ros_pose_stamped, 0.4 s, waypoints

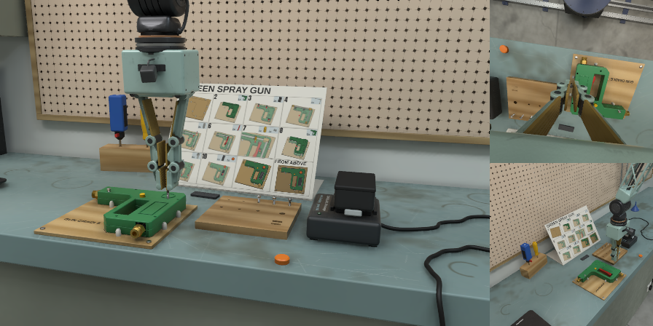R 702 -33 114, 2 -1 -100, 0 100 -1, 8. Camera -65 -394 349, 94 25 -24, 26 -97 1
pose: {position: {x: 0.7023, y: -0.0330, z: 0.1141}, orientation: {x: 0.001, y: 1.000, z: -0.004, w: 0.009}}
gripper: {position: 0.0077}

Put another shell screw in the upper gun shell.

pose: {position: {x: 0.6751, y: -0.0185, z: 0.1024}, orientation: {x: 0.000, y: 1.000, z: 0.000, w: 0.000}}
gripper: {position: 0.0000}
